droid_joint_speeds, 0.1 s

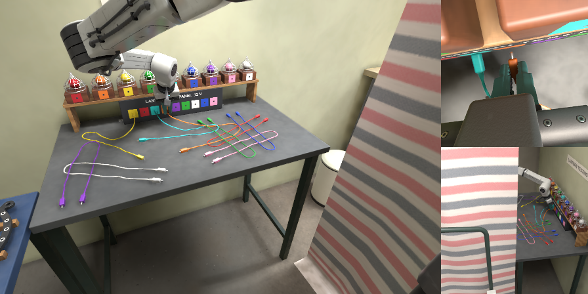R joints -50 67 103 78 -54 -55 -41, 904 41 877, 39 0 -92, 0 -100 0, 11. Torso joints 553. Base. Camera -33 187 1309, 76 -33 -56, -39 -92 1

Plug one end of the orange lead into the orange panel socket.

[0.06, 0.00, -0.04, -0.10, -0.04, 0.01, 0.06, 1.00, 0.000, 0.000, 0.000, 0.00]
